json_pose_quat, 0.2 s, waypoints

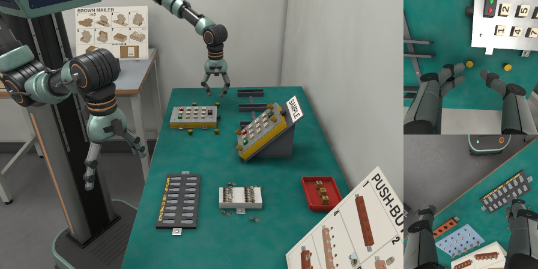R 476 -203 202, 0 0 -100, 0 100 0, 126, tips 0 -75 146, 12 74 147, -12 74 147. L 283 467 69, 0 0 -100, -82 -57 0, 28, tips 0 26 145, 12 -19 147, -12 -19 146. Base. Camera 1031 -570 679, -53 66 -54, 79 61 -4
{"right": {"position": [0.476, -0.203, 0.202], "rotation": [0.001, 0.000, -1.000, 0.001], "gripper": 0.126, "thumb": [0.000, -0.075, 0.146], "index": [0.012, 0.074, 0.147], "middle": [-0.012, 0.074, 0.147]}, "left": {"position": [0.283, 0.467, 0.069], "rotation": [0.001, -0.887, 0.462, 0.001], "gripper": 0.028, "thumb": [0.000, 0.026, 0.145], "index": [0.012, -0.019, 0.147], "middle": [-0.012, -0.019, 0.146]}, "base": [0.000, 0.000, 0.000]}

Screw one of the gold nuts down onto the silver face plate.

{"left": {"position": [0.285, 0.467, 0.059], "gripper": 0.019, "thumb": [0.000, 0.019, 0.144], "index": [0.012, -0.015, 0.146], "middle": [-0.012, -0.016, 0.145]}}
